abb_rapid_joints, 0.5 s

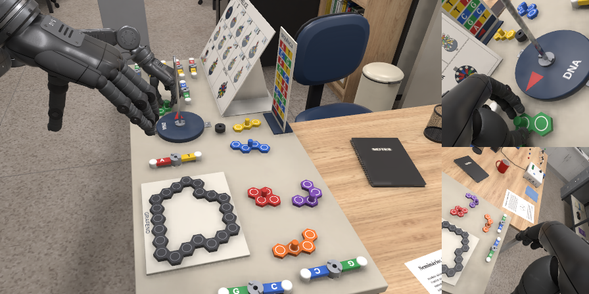R joints 129 19 -69 96 -94 109 -105, 436 -25 384, 0 0 -100, 100 0 0, 96, tips 15 -12 123, 21 106 124, 4 106 125, -13 107 122, -28 104 102. L joints 65 83 -61 74 109 -54 -38, 489 572 31, 0 0 -100, -94 34 0, 19, tips 15 -30 125, 24 -64 125, 7 -63 125, -10 -40 66, -21 -39 60. Torso joints 200. Base. Camera 537 -414 647, 10 76 -64, 99 -13 0
T_ROB_R: MoveAbsJ [129.4,19.4,-69.2,95.8,-93.5,109.2,-105.2], vmax, fine, tool0;
T_ROB_R: g_MoveTo 96.0;
T_ROB_R: Set_thumb [14.9,-11.9,123.1];
T_ROB_R: Set_index [21.1,105.6,124.2];
T_ROB_R: Set_middle [3.9,106.2,125.3];
T_ROB_R: Set_ring [-12.6,106.7,121.6];
T_ROB_R: Set_little [-28.2,104.4,102.2];
T_ROB_L: MoveAbsJ [65.3,83.3,-61.1,74.1,109.0,-54.4,-37.8], vmax, fine, tool0;
T_ROB_L: g_MoveTo 18.5;
T_ROB_L: Set_thumb [15.3,-30.0,124.6];
T_ROB_L: Set_index [23.9,-63.9,125.5];
T_ROB_L: Set_middle [6.7,-63.3,125.4];
T_ROB_L: Set_ring [-9.8,-39.7,65.9];
T_ROB_L: Set_little [-21.3,-38.8,59.6];
Set_torso [200.4];
Set_base [0.0,0.0,0.0];

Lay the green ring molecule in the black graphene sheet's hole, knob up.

T_ROB_L: MoveAbsJ [65.1,83.4,-61.2,74.2,109.1,-54.1,-37.9], vmax, fine, tool0;
T_ROB_L: g_MoveTo 5.0;
T_ROB_L: Set_thumb [14.4,-33.9,124.7];
T_ROB_L: Set_index [23.9,-53.4,125.6];
T_ROB_L: Set_middle [6.8,-58.2,125.7];
T_ROB_L: Set_ring [-9.8,-39.8,65.8];
T_ROB_L: Set_little [-21.2,-39.5,60.1];
